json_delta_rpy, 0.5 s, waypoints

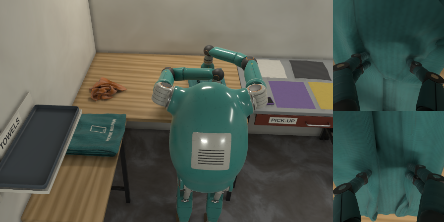R 608 -28 819, 0 0 -100, -9 100 0, 76, tips 0 -47 145, 12 48 146, -12 46 146. L 328 -63 822, 1 0 -100, -10 100 -1, 81, tips 0 49 146, 12 -49 147, -12 -49 146. Base. Camera -1267 160 2074, 77 3 -63, 5 -100 0

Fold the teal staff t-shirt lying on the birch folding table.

{"right": {"position": {"x": -0.9, "y": -0.8, "z": 14.0}, "rotation": {"roll": -0.3, "pitch": 0.3, "yaw": 0.1}, "grip": 0.57, "thumb": {"thumb_x": 0.0, "thumb_y": 3.0, "thumb_z": 0.0}, "index": {"index_x": 0.0, "index_y": -2.0, "index_z": 0.0}, "middle": {"middle_x": 0.0, "middle_y": -3.0, "middle_z": 0.0}}, "left": {"position": {"x": -0.2, "y": 0.0, "z": 13.7}, "rotation": {"roll": 0.3, "pitch": 0.2, "yaw": -0.1}, "grip": 0.59, "thumb": {"thumb_x": 0.0, "thumb_y": -4.0, "thumb_z": 0.0}, "index": {"index_x": 0.0, "index_y": 5.2, "index_z": 0.1}, "middle": {"middle_x": 0.0, "middle_y": 5.3, "middle_z": -0.1}}, "base": {"forward": 0.1, "left": 0.1, "turn_left": 0.0}}
